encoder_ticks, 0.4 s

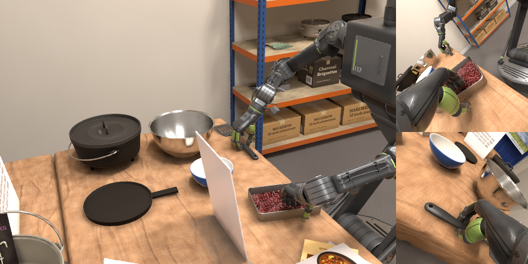R joints 28 48 -49 112 23 -68 53, 470 -221 775, 0 1 -100, 100 1 0, 14, tips 15 32 124, 24 61 125, 5 60 125, -10 40 61, -21 40 55. L joints 56 34 -54 45 108 -89 -103, 517 239 790, -3 -20 -98, 23 95 -20, 44, tips 15 -18 124, 21 -76 125, 4 -77 125, -12 -77 122, -27 -78 110. Torso joints 404. Camera 1132 1054 1558, -31 -84 -45, -93 37 -5
2363,2597,1491,3319,2312,1280,2650,14,15,32,124,24,61,125,5,60,125,-10,40,61,-21,40,55,2683,2431,1435,2563,3275,1031,875,44,15,-18,124,21,-76,125,4,-77,125,-12,-77,122,-27,-78,110,404

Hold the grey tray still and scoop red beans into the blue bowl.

2370,2601,1489,3326,2318,1273,2652,0,18,56,115,22,49,121,5,49,120,-10,40,59,-21,40,53,2683,2431,1435,2562,3274,1031,875,34,15,-23,124,21,-71,125,4,-72,125,-12,-72,122,-27,-75,110,405
